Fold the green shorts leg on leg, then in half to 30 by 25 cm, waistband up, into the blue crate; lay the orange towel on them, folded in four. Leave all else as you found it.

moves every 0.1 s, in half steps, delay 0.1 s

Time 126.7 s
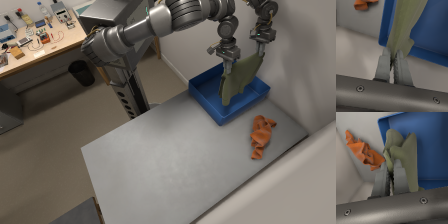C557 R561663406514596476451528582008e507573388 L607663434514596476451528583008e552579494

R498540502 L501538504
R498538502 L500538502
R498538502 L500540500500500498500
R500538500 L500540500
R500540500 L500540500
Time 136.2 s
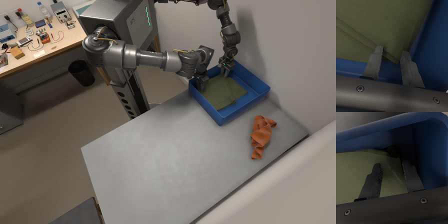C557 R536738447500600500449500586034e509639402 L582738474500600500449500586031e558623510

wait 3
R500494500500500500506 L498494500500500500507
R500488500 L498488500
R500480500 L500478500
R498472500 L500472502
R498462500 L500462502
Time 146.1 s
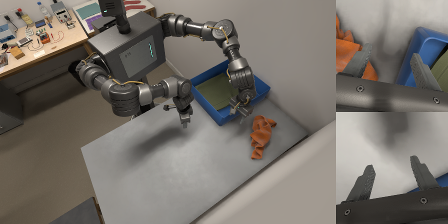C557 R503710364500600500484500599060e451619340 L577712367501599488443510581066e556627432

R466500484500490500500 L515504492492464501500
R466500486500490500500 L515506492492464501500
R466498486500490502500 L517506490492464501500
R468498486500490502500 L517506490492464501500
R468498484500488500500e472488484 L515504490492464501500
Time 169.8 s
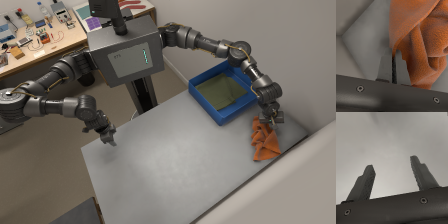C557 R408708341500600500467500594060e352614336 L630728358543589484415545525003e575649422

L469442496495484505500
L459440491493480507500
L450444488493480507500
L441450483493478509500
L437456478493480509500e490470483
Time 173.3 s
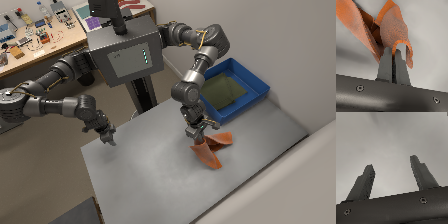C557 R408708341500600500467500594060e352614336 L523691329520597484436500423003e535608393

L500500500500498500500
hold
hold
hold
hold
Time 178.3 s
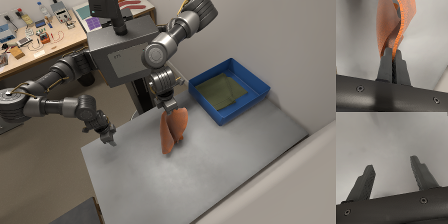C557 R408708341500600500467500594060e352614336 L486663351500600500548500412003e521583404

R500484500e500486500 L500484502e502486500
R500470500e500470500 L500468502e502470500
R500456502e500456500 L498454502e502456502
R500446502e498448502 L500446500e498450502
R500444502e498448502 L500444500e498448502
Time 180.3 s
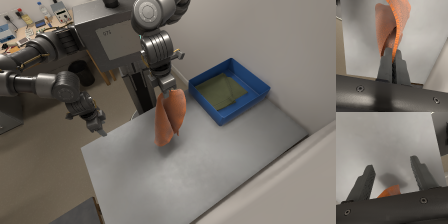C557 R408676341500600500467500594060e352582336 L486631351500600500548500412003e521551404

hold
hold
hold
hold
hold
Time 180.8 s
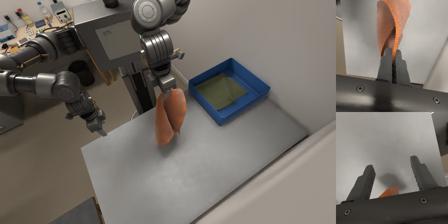C557 R408676341500600500467500594060e352582336 L486631351500600500548500412003e521551404

hold
hold
hold
hold
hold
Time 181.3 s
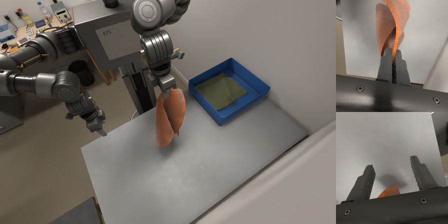C557 R408676341500600500467500594060e352582336 L486631351500600500548500412003e521551404

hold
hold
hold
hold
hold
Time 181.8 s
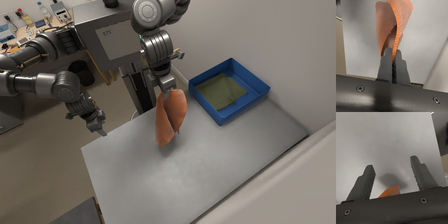C557 R408676341500600500467500594060e352582336 L486631351500600500548500412003e521551404

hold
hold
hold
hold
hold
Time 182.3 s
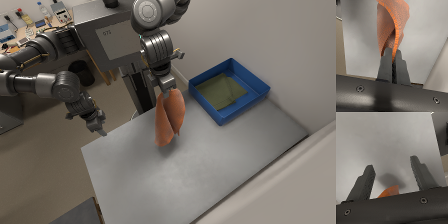C557 R408676341500600500467500594060e352582336 L486631351500600500548500412003e521551404

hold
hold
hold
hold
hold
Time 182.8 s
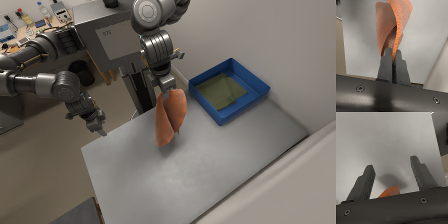C557 R408676341500600500467500594060e352582336 L486631351500600500548500412003e521551404

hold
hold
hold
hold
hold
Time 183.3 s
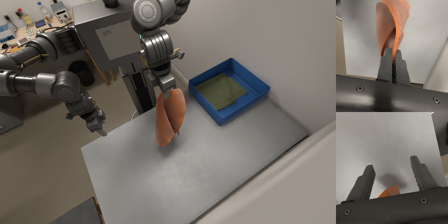C557 R408676341500600500467500594060e352582336 L486631351500600500548500412003e521551404

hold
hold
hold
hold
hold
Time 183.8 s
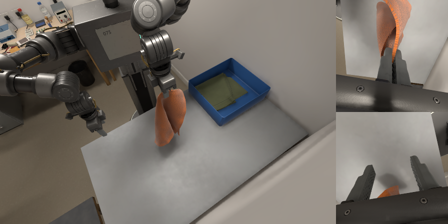C557 R408676341500600500467500594060e352582336 L486631351500600500548500412003e521551404

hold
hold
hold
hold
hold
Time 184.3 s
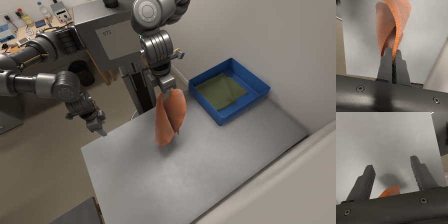C557 R408676341500600500467500594060e352582336 L486631351500600500548500412003e521551404

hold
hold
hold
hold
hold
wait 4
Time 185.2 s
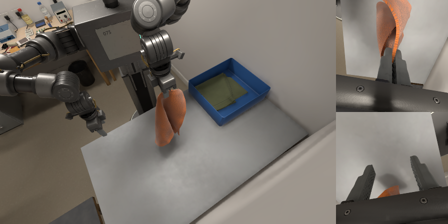C557 R408676341500600500467500594060e352582336 L486631351500600500548500412003e521551404

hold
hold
R500500500500500500510
R500498500500500498500 L500500502500504502500
R502498500501500496500 L500500502500512502500
R502496500501500496500 L500500502500520502500
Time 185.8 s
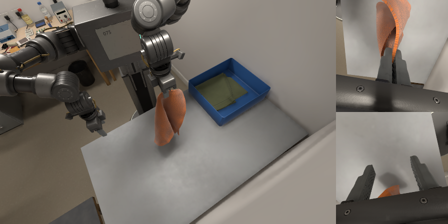C557 R408676341501600500467501594066e352582336 L486631351500600500546500411003e521551404

R502496500503500494500 L500500502500526500500
R504496497503500492500 L502500502500534500500
R504496497503500490500 L502498502500540500500
R506494497505500489500 L502498502500542500500
R506494499504500487500 L502500502500542500500
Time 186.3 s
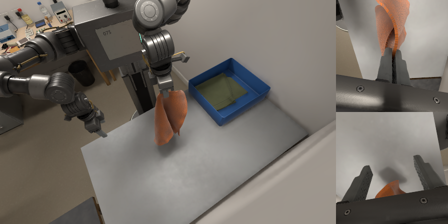C557 R409675340508600502467501594070e347583337 L487631351500600500521500402003e521550404

R506494497504500487500 L500500502500542500500
R506492497506500485500 L500500502500542500500e493488509
R508492497506500483500 L502498502500542500500
R508492499508500483500 L502498502500540500500
R508490497508500481500 L502498502500540500500
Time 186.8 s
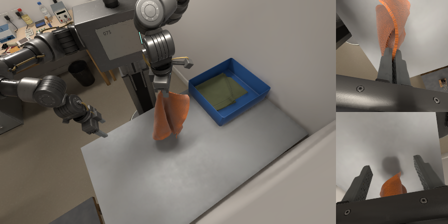C557 R410673339520598507467500594070e339586338 L487631351500600500485500401003e520548406

R509490495508500481500 L502500502500542500500
R510490497508498481500 L502500502500542500500
R510490497508498481500 L500500502500542500500
R508490497507500479500 L502498502498542500500
R508490497507500479500 L502498502500540500500
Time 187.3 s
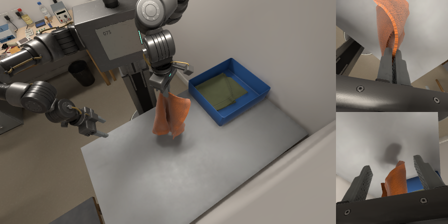C557 R413671338535593513466499594070e330591341 L488631352500600500452500412003e519546407

R508490497507500479500 L502500502500540500500
R510490497508500481500 L502500502500542500500
R509490495508500481500 L502500502500542500500e493490511
R509490495508500481500e475518511 L502498502500542500500
R509490495507500479500e474516514 L503498504500542500500
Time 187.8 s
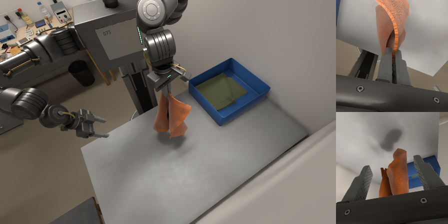C557 R415669337550584519466499594070e322596344 L488631352500600500425500434003e518545409

R508490499507500479500 L500498502500542500500
R508490497507500479500 L502500502500542500500
R510490497508500481500 L502500502500542500500
R509490495508500481500 L502500502500540502500
R510490497508500481500 L502500502500540502500
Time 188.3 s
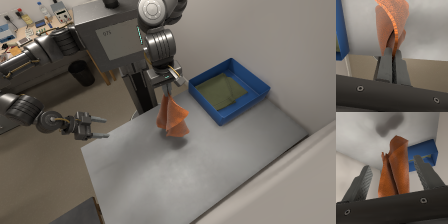C557 R417666336564573524466500594070e316601347 L488631352500600500407500464003e516543410

R510490497507500479500 L504500501500542500500
R510490497507500479500 L502498502500542500500e504500499
R508490497507500479500 L500498502500542500500
R507490495508500481500 L502498502500540500500
R510490497508500481500 L504500501500540500500
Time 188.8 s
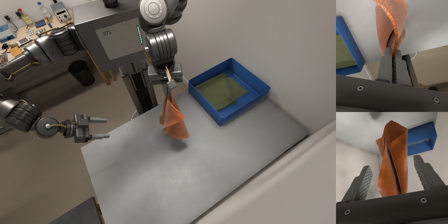C557 R419664335575560528466500594070e313606349 L489631353500600500400500499003e517543411

R510490497508500481500 L502500502500542500500e502500502
R510490497507500479500 L503500504500542500500e508504499
R510490497507500479500 L503500504500542500500
R510490497508500481500 L502500502500542500500
R508492497506500481500 L502500502500540500500
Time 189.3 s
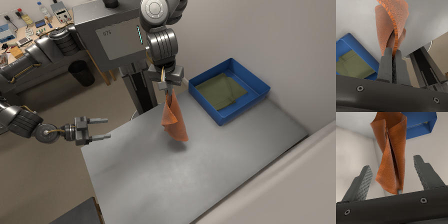C557 R421661334584544531465500594070e311612350 L490631353500600500406500533003e517543411

R508492497506500483500 L500498502500540500500
R506492497506500483500 L502498502500542500500e508504499
R506492497506500485500 L502498502500542500500
R506494497504500487500 L504500501500542500500
R508494497505500489500 L502500502500542500500
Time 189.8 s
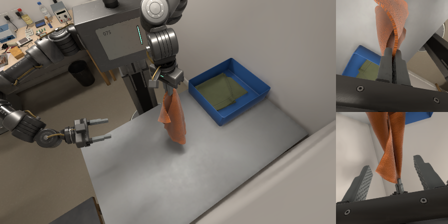C557 R423659333589531533465500594070e310616351 L490631353500600500423500564003e518542411

R506494499505500489500 L500500502500540500500e502500500
R504494499503500490500 L500498502500538500500e510506497
R502496500503500492500 L502498502500534500500
R504496499503500494500 L502500500500526500500
R504498499 L502500500500518500500
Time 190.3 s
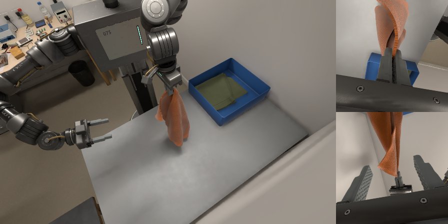C557 R424658333591523534465500594070e310619351 L490631353500600500447500585003e518543411

L500500502500510500500
R500498500500500498500 L500498502
hold
hold
hold
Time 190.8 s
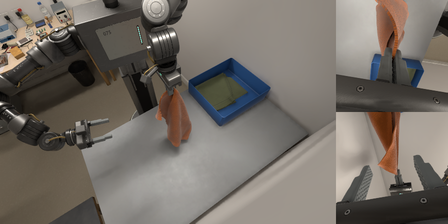C557 R424658333592521534465500594070e311620351 L491631354500600500452500588003e518542412

hold
hold
hold
hold
hold
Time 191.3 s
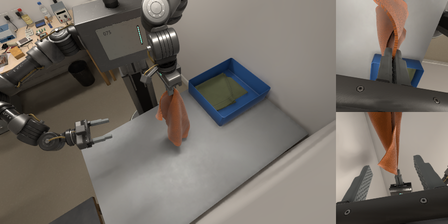C557 R424658333592521534465500594070e311620351 L491631354500600500452500588003e518542412

hold
hold
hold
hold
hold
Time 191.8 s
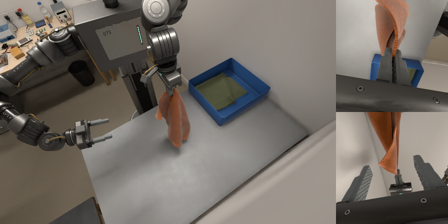C557 R424658333592521534465500594070e311620351 L491631354500600500452500588003e518542412

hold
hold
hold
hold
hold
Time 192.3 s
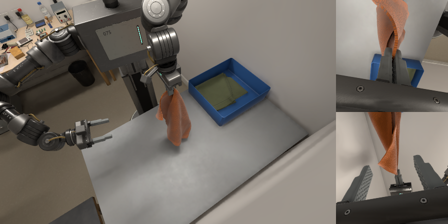C557 R424658333592521534465500594070e311620351 L491631354500600500452500588003e518542412

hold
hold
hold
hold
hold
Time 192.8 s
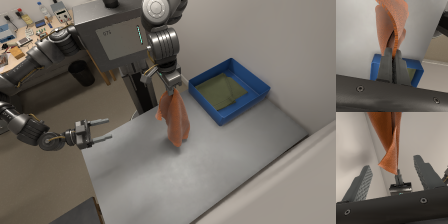C557 R424658333592521534465500594070e311620351 L491631354500600500452500588003e518542412

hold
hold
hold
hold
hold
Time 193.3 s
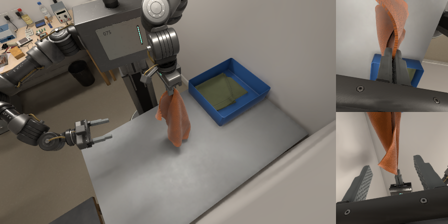C557 R424658333592521534465500594070e311620351 L491631354500600500452500588003e518542412

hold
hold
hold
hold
R502500502500498500500 L500500500500506500500
R506498503 L500500500500510500500
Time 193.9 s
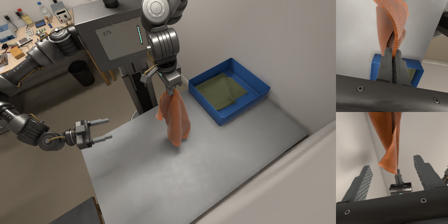C557 R424658333592521534465500594070e311620351 L491631354500600500452500588003e518542412

R513496504500496500500 L500500500500518500500
R517494508502496498500 L500498500500524500500
R521492509502494498500 L500498502500530500500e502500500
R524490511502492498500 L500498502500534500500
R528488511500490498500 L500500502500538500500e506504497
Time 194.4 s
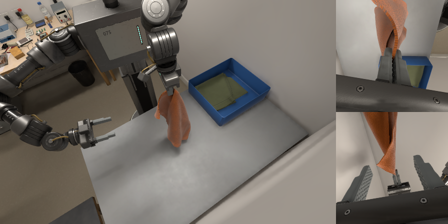C557 R428657334590519538461500592070e313621349 L490631354500600500469500595003e517542412

R530488512502490498500 L502500500500538500500
R532488512502490498500 L500500500500538500500
R532488512502490498500 L502500500500540500500
R530488512501490496500e532496480 L500500500500540500500
R530488512501492496500 L500498500500540500500e506504497
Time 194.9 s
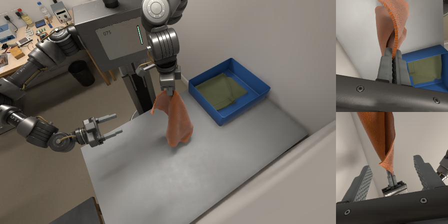C557 R435654337587517546453500589070e320621344 L491631353500600500502500600003e517542412

R530488512502492498500 L500498502500538500500
R532488514502490498500 L500500502500538500500
R532490514502490498500 L500502502500538500500
R532490512501490496500 L500500500500540500500
R530488512501490496500 L500498500500540500500
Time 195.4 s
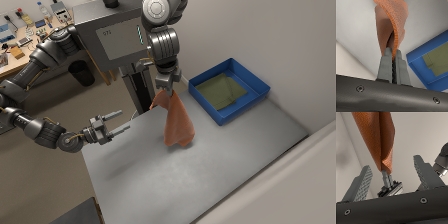C557 R443651340584514553447500585070e327620340 L491631354500600500534500594003e518542412

R530488512502490498500 L500498500500540500500
R530488512502492498500 L500498500500538500500
R528490511502492498500 L500500502500536500500
R522492511502492498500 L500500502500532500500
R517492508 L500500500500528500500
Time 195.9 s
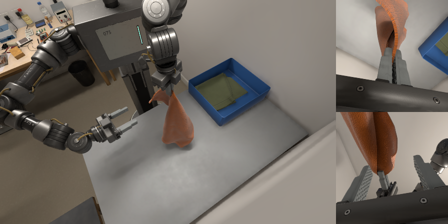C557 R450649342579512560440500580070e335622336 L491631354500600500562500579003e516541413

R515494506500496498500 L500498500500522500500
R511496505 L500498500500516500500
hold
hold
hold
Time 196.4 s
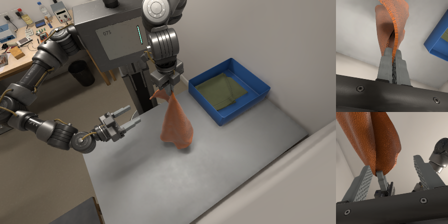C557 R453648344578511562438500578070e339622335 L491631353500600500572500569003e515540413

hold
hold
hold
hold
hold
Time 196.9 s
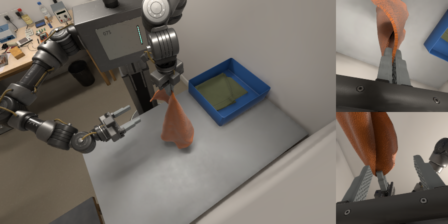C557 R453648344578511562438500578070e339622335 L491631353500600500572500569003e515540413

R500498500
hold
hold
hold
hold
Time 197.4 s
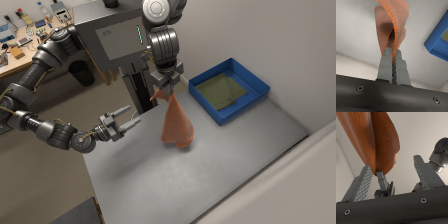C557 R453648344578511562438500578070e339622335 L491631353500600500572500569003e515540413

hold
hold
hold
hold
hold
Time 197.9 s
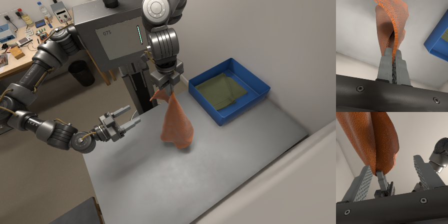C557 R453648344578511562438500578070e339622335 L491631353500600500572500569003e515540413

hold
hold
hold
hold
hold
